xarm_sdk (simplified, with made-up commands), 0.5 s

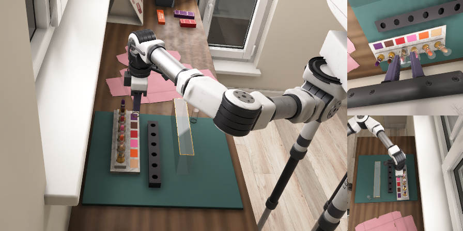R 758 -107 972, 0 0 -100, -1 100 0, 23. Base. Camera 803 848 1723, -14 -76 -63, -99 7 13
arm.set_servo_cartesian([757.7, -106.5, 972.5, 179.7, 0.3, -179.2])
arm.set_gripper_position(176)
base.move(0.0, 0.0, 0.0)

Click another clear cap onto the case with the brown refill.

arm.set_servo_cartesian([798.5, -169.7, 959.8, 179.9, 0.6, -179.2])
arm.set_gripper_position(0)
